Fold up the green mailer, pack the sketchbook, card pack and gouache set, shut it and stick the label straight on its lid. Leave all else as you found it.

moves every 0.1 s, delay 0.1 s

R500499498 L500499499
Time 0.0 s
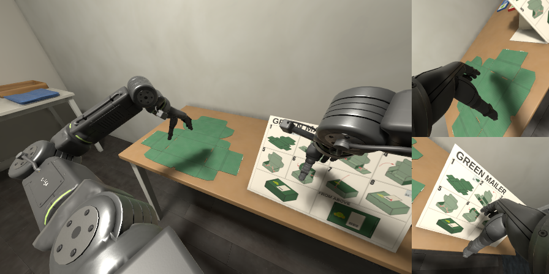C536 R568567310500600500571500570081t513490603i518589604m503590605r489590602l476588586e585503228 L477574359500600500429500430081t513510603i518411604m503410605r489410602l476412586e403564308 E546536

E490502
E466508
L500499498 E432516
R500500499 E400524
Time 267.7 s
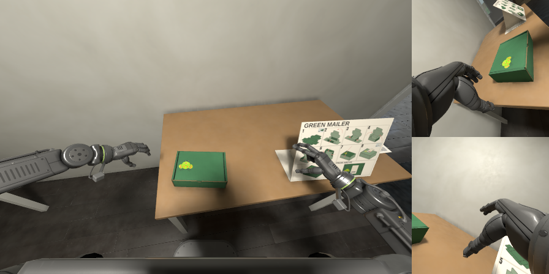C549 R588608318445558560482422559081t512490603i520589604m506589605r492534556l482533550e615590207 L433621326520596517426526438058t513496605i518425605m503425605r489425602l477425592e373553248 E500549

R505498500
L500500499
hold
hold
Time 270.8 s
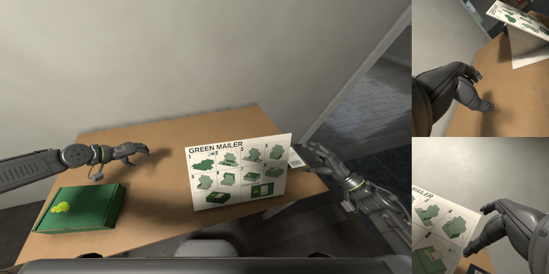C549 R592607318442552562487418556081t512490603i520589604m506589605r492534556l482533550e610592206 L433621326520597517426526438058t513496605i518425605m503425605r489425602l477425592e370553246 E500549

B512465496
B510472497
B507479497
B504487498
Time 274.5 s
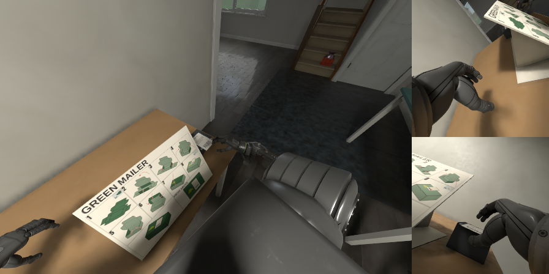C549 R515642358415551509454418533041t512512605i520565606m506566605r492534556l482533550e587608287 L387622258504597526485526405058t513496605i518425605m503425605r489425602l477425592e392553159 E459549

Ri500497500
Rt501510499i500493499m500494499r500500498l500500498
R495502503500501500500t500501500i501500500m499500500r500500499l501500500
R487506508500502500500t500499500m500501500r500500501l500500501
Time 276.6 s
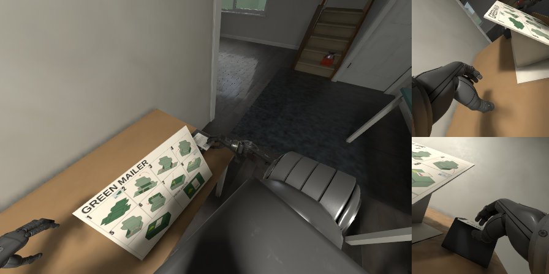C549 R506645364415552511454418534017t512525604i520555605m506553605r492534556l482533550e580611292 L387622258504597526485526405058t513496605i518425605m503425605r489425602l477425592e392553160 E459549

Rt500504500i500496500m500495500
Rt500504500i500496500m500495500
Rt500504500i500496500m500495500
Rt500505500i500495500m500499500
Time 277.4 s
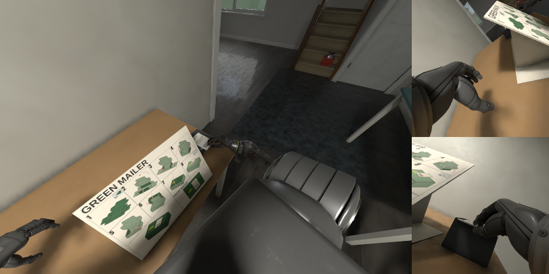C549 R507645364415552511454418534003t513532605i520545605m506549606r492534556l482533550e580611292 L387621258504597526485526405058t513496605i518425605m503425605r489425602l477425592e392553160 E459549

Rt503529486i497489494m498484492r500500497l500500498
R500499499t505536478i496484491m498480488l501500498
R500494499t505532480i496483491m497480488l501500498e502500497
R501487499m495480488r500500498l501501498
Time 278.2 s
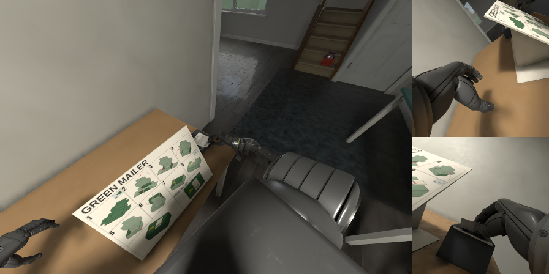C549 R507638363415552511454418534000t513537603i520544605m506545605r492534551l483534546e585608290 L387622258504597526485526405058t513496605i518425605m503425605r489425602l477425592e393553159 E459549

R504458496t505529482i495483490m498483489r500500498l500500498
R503460497t505526485i496484491m499484490r500501498
R502472497t505527484i497482490l500501498
Rt505529482m498483489
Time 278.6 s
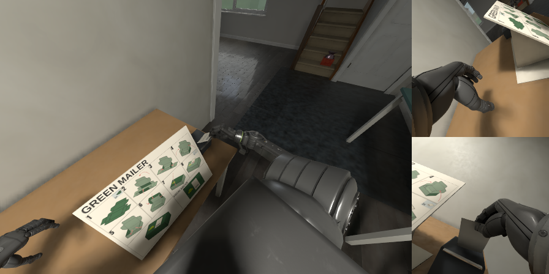C549 R508624362416553511453419535000t512538603i519544605m506545605r492534549l482534544e592602290 L387622258504597526485526405058t513496605i518425605m503425605r489425602l477425592e392553160 E459549

R501495498t505526485i497483491m499484490r500501499
Rt504519490i498486493m499488493l500501499
hold
Ri499486493r499501499
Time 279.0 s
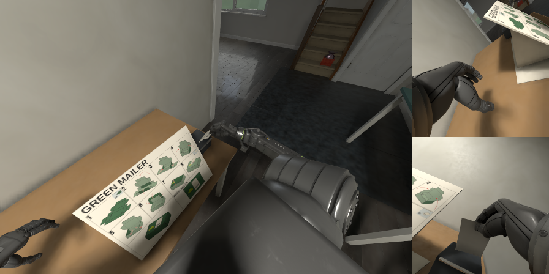C549 R508620362416553511454418535000t512538603i518544605m506545605r492535548l482535543e593600290 L387621258504597526485526405058t513496605i518425605m503425605r489425602l477425592e392553160 E459549

Rt504521490 B496500498
B484502493
B468504486
B455506481
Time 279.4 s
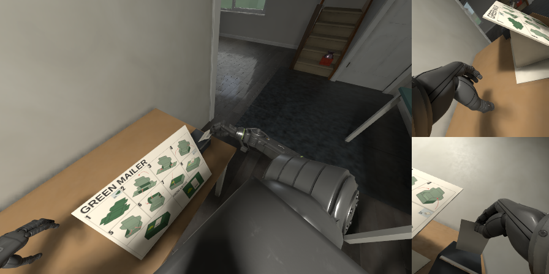C549 R509621361416553511453419535000t512536603i517543604m507544605r491536547l482535542e595600288 L387622257504597525485526405058t513496605i518425605m503425605r489425602l477425592e394553158 E459549

B448507478
B448507478
B455505480
B468504485
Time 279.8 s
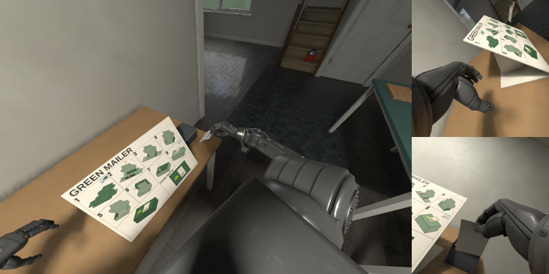C549 R508620362415552511454418534000t512536603i517543604m507544605r491536547l482535542e593600291 L387621258504596526485527405058t513496605i518425605m503425605r489425602l477425592e392553160 E459549

B484502493
Rt505522490i500488494m497488493 B495503498
B498509500
B494517499
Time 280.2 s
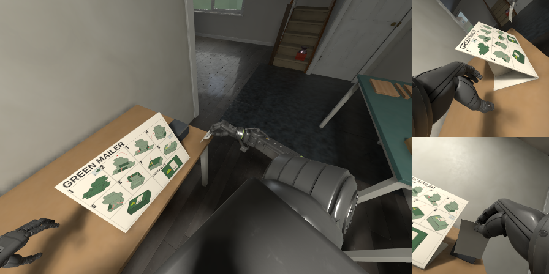C549 R508620362415552511454418534000t512536603i516543604m507544605r491536547l482535542e592600291 L387621258504596526485526405058t513496605i518425605m503425605r489425602l477425592e391553161 E459549

Ri501485492m499489493 B490525498
B487533497
B485540497
Rt503521489i498489495m496486492 B482546496
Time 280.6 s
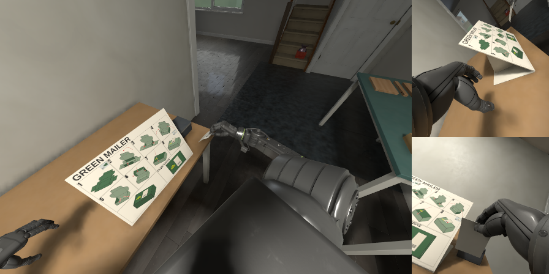C549 R508620361415552511454418535000t513537604i519543604m508544605r491536547l482535542e593600289 L387621257504597526485526405058t513496605i518425605m503425605r489425602l477425592e392553158 E459549

Ri497491496 B480551495
B478556495
B477560495
B475563495
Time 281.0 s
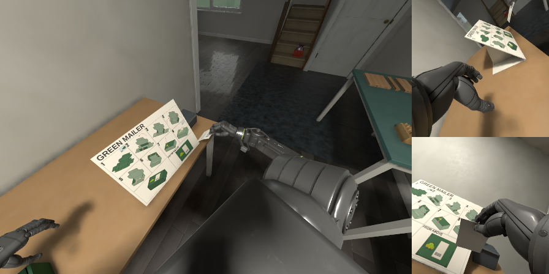C549 R508620362415552511454418535000t513537603i521543605m506545605r491536547l482535542e593600289 L387621257504597526485526405058t513496605i518425605m503425605r489425602l477425592e392553159 E459549

B474565495
B474567494
B474567494
Ri496489495m498487492 B474566494
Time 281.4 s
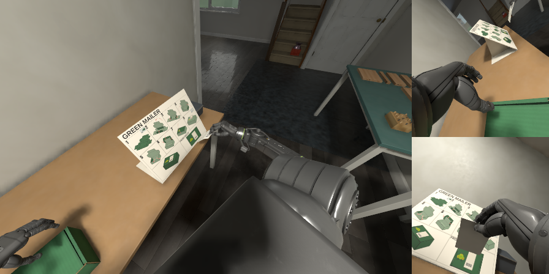C549 R508620362415552511454418535000t513537603i521544605m506545605r491536547l482535542e593600290 L387621258504597526485526405058t513496605i518425605m503425605r489425602l477425592e392553160 E459549

B475564495
B476561495
Rt504520490i497487493 B477558495
B479554495
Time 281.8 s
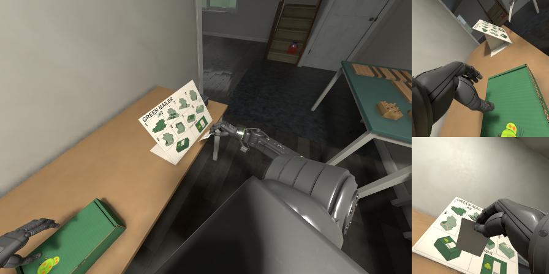C549 R509620362416552511454418534000t513537603i519545605m506545605r491536547l482535542e594600291 L387622258504596526485526405058t513496605i518425605m503425605r489425602l477425592e393553160 E459549

B482548496
Ri499485492 B484542497
B486536497
B488529498
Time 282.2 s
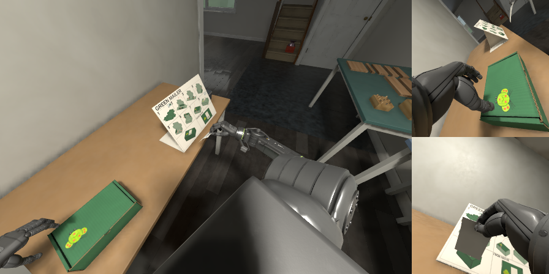C549 R509620362416552511454418534000t512537603i517545605m506544605r491536547l482535542e594600291 L387622258504596526485526405058t513496605i518425605m503425605r489425602l477425592e393553160 E459549

R502500501i496490495 B492521498
Ri496492496 B495513499
hold
Ri497488495
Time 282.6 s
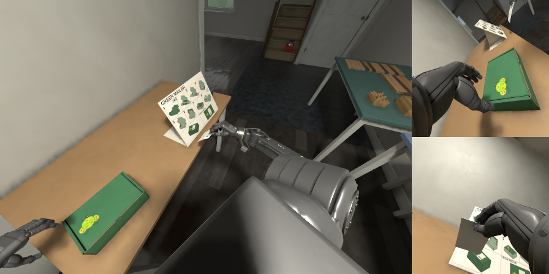C549 R509620362416552511454418534000t513537603i519544604m506544605r491536547l482535542e594600291 L387622258504596526485526405058t513496605i518425605m503425605r489425602l477425592e393553161 E459549

hold
hold
Ri498486493
hold
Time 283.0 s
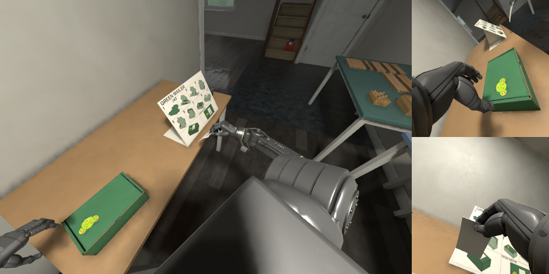C549 R508620362415552511454418535000t512537603i517545605m506544605r491536547l482535542e593600290 L387621258504597526485526405058t513496605i518425605m503425605r489425602l477425592e392553159 E459549

hold
Ri495494497
hold
hold
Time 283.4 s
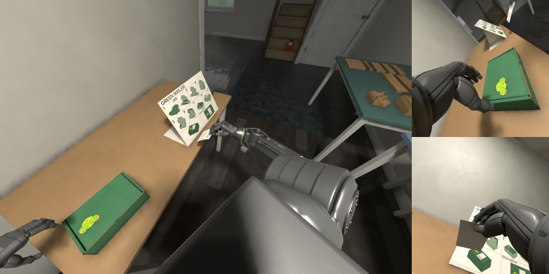C549 R509620362416552511454418535000t513536604i523542604m506544605r491536547l482535542e593600290 L387622258504597526485526405058t513496605i518425605m503425605r489425602l477425592e392553160 E459549

Ri495490496
Ri496489495
Ri496488494
Ri497487493 E508500
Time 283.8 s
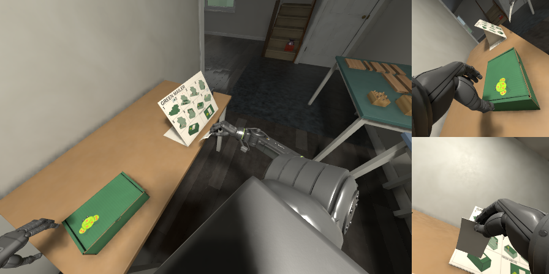C549 R509620362415552511454418535000t513537603i519544605m506544605r491536547l482535542e593600290 L387622258504597526485526405058t513496605i518425605m503425605r489425602l477425592e392553160 E459549

E532500
E566500
Rt505520490i499485492m499488493 E598500
E617500
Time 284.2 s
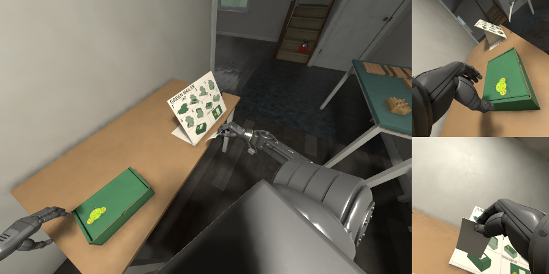C549 R523620360417552520458418539000t512537603i516544604m505544605r491536547l482535542e599600280 L391622270507597525474526407058t513496605i518425605m503425605r489425602l477425592e385553172 E465549

Ri499485493m499489494 E617500
Ri497489495m502491496 E599500
E566500
Rm497488492
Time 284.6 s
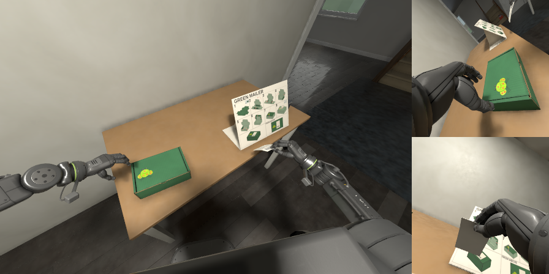C549 R581620336436552556481418554000t514536604i520543604m507544605r491536547l482535542e611600229 L422622317518597519434526429058t513496605i518425605m503425605r489425602l477425592e372553232 E493549

hold
hold
Rm498489493
hold
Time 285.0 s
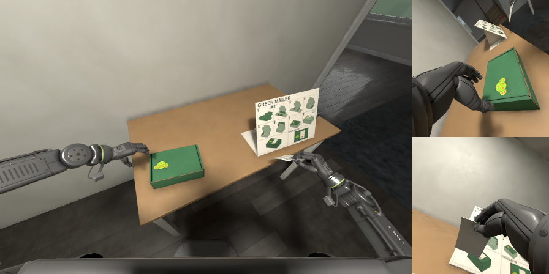C549 R593620325443552563487418556000t514536604i520544605m506543605r491536547l482535542e611600216 L433621326520597517426526438058t513496605i518425605m503425605r489425602l477425592e373553248 E500549

hold
hold
Re493507500
Re485516500
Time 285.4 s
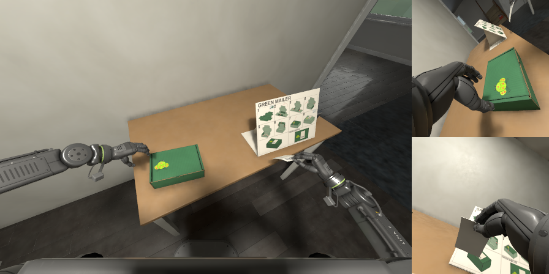C549 R593620325443552563488418556000t514536604i520544605m507543604r491536547l482535542e610600215 L433622326520597517426526438058t513496605i518425605m503425605r489425602l477425592e373553248 E500549

Re477524501
Re473527503
R490498500e472525502 Lt500496500i500505500m500505500r500505500l500505500
R470497502500501501500e475520499 Ll500505500
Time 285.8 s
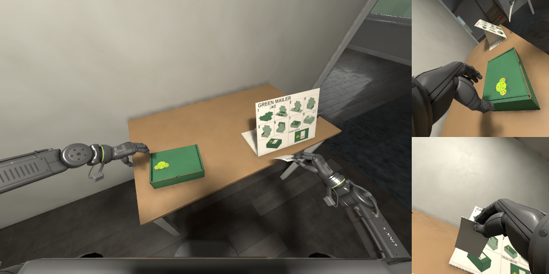C549 R593620325443552563487418556000t514536604i520544605m507543604r491536547l482535542e604606216 L433622326520597517426526438058t513496605i518425605m503425605r489425602l477425592e373553248 E500549

R451495505501501502500 Li500505500m500505500l500503500
R439493506501501503500 Lt500497500i500505500m500505500r500505500l499499499
R435492506501501503500t503524487i496487493m497487492 Lt500496500i500505500m500505500r500505500l499498498
R435492505501501503500t503527484i496485492m497485490 Li500505500m500505500r500505500
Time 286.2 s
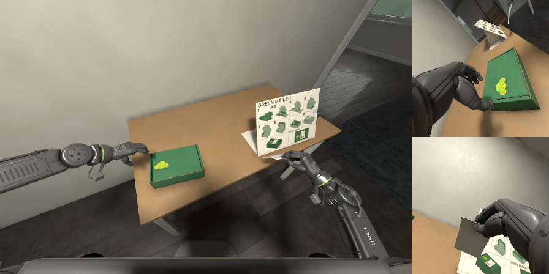C549 R580619327443551564489418556000t514536604i520544605m507543604r491536547l482535542e597612215 L433622326520597517426526438049t513492605i518431605m503431605r489430602l478432593e373553248 E500549

R435492505501501503500t504530482i495484491m497484490 Lt500496500i500505500m500505500r500505500l499494498
R435492505502501503500m499486491e487510507 Lt500496500i500505500m500505500r500505500
R434492505501501503500i496482490e488510511 Lt500496500i500505500m500505500r500505500
R434492505501501503500e491510516 Lt500495500i500505500m500505500r500506500
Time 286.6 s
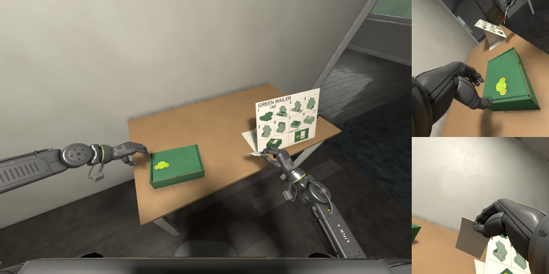C549 R558616329442549565493417555000t513537603i519544605m505543605r491536547l482535542e593615216 L433622326520597517426526438038t513488605i518437605m503437605r489437602l477426591e373553248 E500549

R435492505501501503500 Lt500495500i500505500m500505500r500506500
R435493505501501503500 Lt500495500i500505500m500505500r500506500
R435493505501501503500 Lt500495500i500505500m500505500r500506500
R435494505 Lt500495500i500505500m500505500r500506500
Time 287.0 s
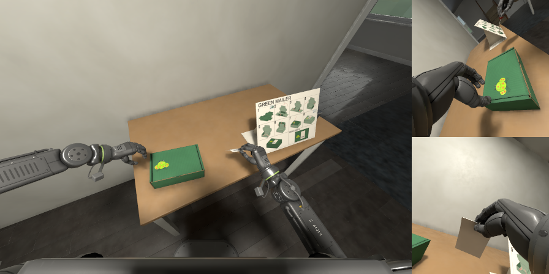C549 R535614332442546567497416555000t513537603i520544605m505543605r491536547l482535542e591618222 L433621326520597517426526438027t513483605i518443605m503444605r489444602l476425591e373553248 E500549

R435495505501500502500 Lt499495500i500505500m500505500r500506500
R435498505501500502500 Lt499495500i500505500m500505500r500506500
R435500505501501503500e459516528 Lt500495500i500505500m500505500r500506500
R435502505e450516522 Lt500495500i500506500m500505500r500506500
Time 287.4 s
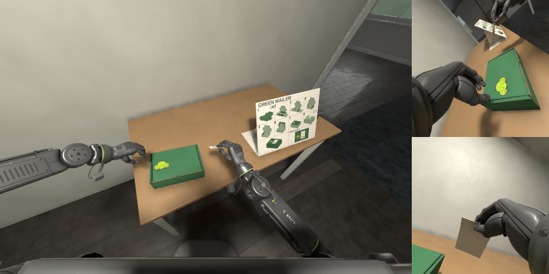C549 R513612334441543568500415553000t513537603i520544605m505543605r491536547l482535542e586621235 L433621326520597517426526438015t513477605i518449605m503449605r489451603l476425591e373553247 E500549

R435505505500500502500e443515516 Lt500494500i500506500m500505500r500505499
R435509505500500502500e444511516 Lt500494500i500506500m500505500
R435511504500501503500e453505524 Lt500494500m500504500
R435513504e463499534 Lt500494500m500503500r500501500
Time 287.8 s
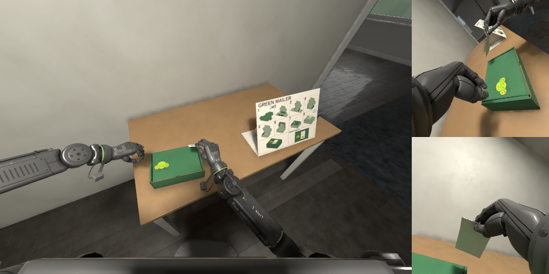C549 R491613336441541569503415553000t513537603i520544605m505543605r491536547l482535542e567627241 L433622326520597517426526438003t513471605i518456606m503455605r489457602l476425591e373553248 E500549

R446517503499500502500e471497531 Lt500494500
R469524500496499500500 Lt501491497i499505498m500503499l500502501
R489529496493499499500 Lt501487495i499508497m500503498
R501531491492499498500 Li499507497
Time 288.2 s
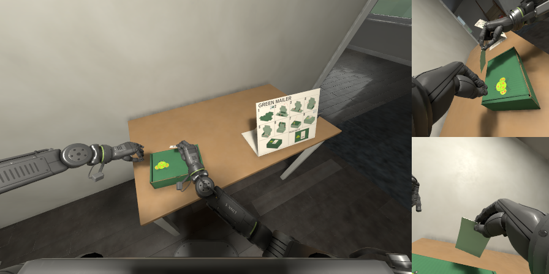C549 R472618338440540570506416553000t513537603i520544605m505543605r491536547l482535542e557627250 L433622326520597517426526438000t513465605i518457606m503458605r489458602l476425591e374553247 E500549

R504529489492499498500t503524488i496485492m499489494 L505501505500502501500t502485494i499509497m500504498l501500500
R505527487493499499500t502520490i497487493m499491495 L510506519499507502500t501492497i499506498m500502499
R505524487493499499500 L516511533499511502500t501498499i500503499m500501500l501499500
R505521487494499499500i497486492 L521513541499514502500t501499499i500503499m501500500
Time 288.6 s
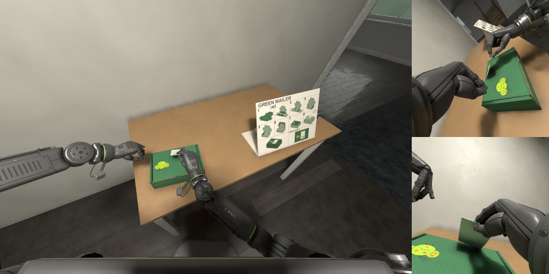C549 R472629335440547565504421561000t513536603i519544605m506544605r491536547l482535542e557627247 L434622328520597516424525440000t512463604i518457606m503459605r489458602l477426592e374552252 E500549

R504518487495499499500i500482491m501492496 L523514543499515502500i500502499l500499500
R504515487496500499500 L524514542499515503500
R503512489497500499500i497487494 L521511535499512502500t501495498
Rt502521490i497489495m499490494 L514506522
